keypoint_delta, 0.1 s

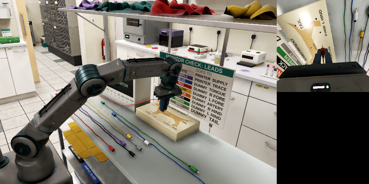R 128 471 890, -9 98 15, -88 0 -47, 12. Base. Camera 1437, 0 40 92, 100 -1 0

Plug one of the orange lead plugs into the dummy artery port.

R521503494481491530500491544 B500500500
